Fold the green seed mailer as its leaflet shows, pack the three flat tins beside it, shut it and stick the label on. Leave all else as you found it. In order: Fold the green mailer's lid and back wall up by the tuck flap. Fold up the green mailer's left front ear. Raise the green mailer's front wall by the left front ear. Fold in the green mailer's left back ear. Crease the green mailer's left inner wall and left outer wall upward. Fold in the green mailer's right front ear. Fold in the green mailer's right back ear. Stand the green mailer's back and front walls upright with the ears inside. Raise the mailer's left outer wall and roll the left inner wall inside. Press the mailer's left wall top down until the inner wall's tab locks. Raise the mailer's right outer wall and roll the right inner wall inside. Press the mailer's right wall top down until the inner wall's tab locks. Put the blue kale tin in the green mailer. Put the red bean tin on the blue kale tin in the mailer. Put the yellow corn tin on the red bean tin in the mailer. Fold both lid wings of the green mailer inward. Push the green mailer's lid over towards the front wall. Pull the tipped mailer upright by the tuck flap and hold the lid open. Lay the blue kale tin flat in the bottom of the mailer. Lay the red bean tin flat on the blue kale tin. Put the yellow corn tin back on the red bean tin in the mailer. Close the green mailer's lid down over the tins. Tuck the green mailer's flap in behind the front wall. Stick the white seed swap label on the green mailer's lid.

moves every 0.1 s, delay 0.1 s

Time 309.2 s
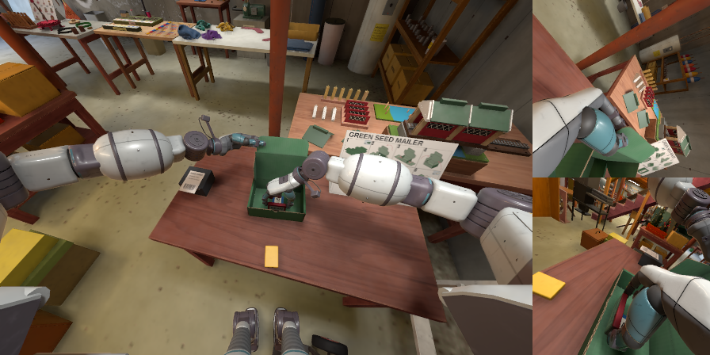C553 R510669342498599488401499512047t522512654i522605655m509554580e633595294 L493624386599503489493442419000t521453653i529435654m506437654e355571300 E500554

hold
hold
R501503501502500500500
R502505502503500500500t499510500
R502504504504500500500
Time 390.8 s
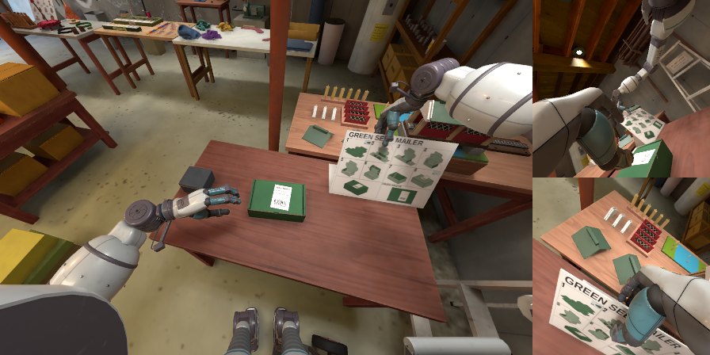C553 R618625393491589455518546587049t521523653i530593655m506593654e654553286 L467636322577558525444581482060t521482653i530402655m506402654e365626205 E500554

Rt500505500i500495500m500496500
hold
Rt500504500i500495500m500496500
Rt500504500i500495500m500496500
Ri500495500m500496500
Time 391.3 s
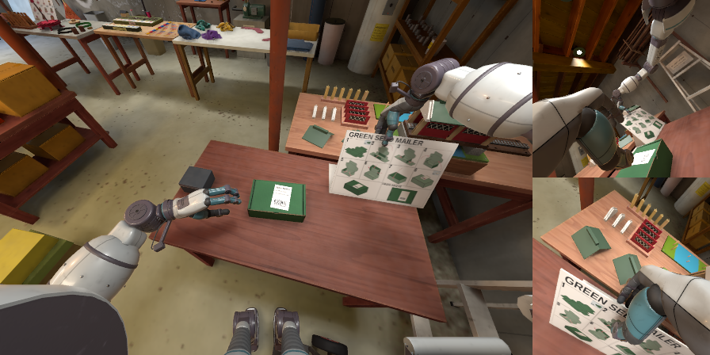C553 R618625393491589455518546587039t521528653i530587655m506588654e654553286 L467636322577558525444581482060t521482653i530402655m506402654e365626205 E500554

Rt500503500i500495500m500496500
Rt500504500i500495500m500496500
Ri500495500m500496500
Rt500504500i500495500m500496500
Rt500504500i500495500m500496500
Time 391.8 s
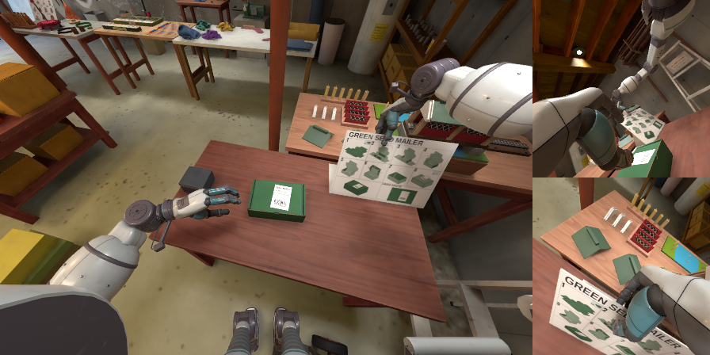C553 R618625393491589455518546587027t522533653i530579655m506582654e654553286 L467636322577558525444581482060t521482653i530402655m506402654e365626205 E500554

Rt500504500i500495500m500496500
Rt500504500i500495500m500496500
Rt500504500i500495500m500496500
Rt500504500i500495500m500496500
Rt500504500i500494500m500496500
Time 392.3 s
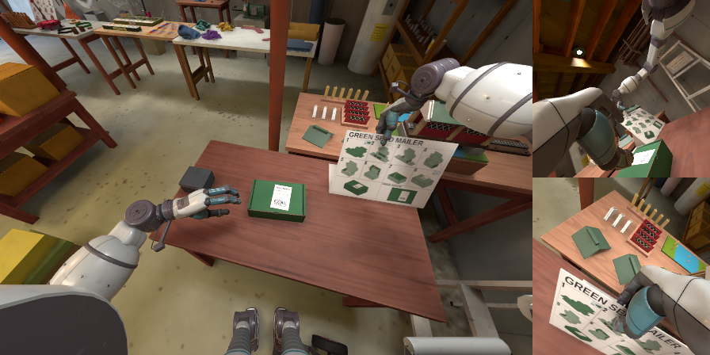C553 R618625393491589455518546587014t522539653i530571655m506576654e654553286 L467636322577558525444581482060t521482653i530402655m506402654e365626205 E500554

Rt500504500i500494500m500496500
Rt499504500m500496500
Rt499505500m500496500
Rt499500500m500496500
Rt500499500m500495500
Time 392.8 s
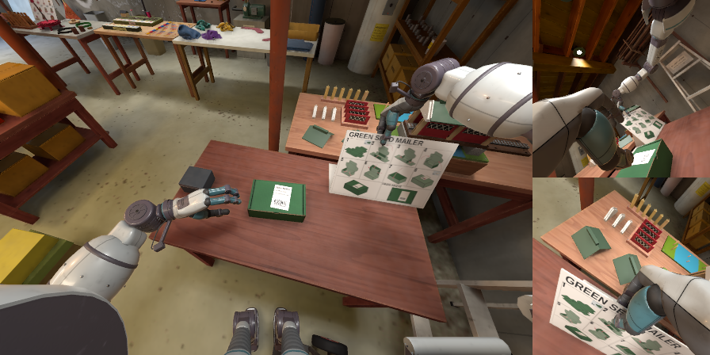C553 R618625393491589455518546587003t521543654i530565655m506570654e654553286 L467636322577558525444581482060t521482653i530402655m506402654e365626205 E500554

Rm500495500
Rt502515496i499491497m500498499
Rt503529490i499482492m500495496
Rt505538483i498476488m501492494
Rt504535484
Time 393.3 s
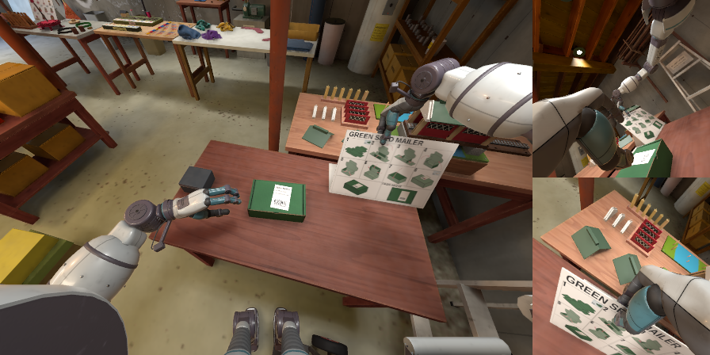C553 R618625393491589455518546587000t522546653i531564655m506565653e654553286 L467636322577558525444581482060t521482653i530402655m506402654e365626205 E500554

Rt504535484i497475488m501491496
hold
hold
hold
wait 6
R498496501
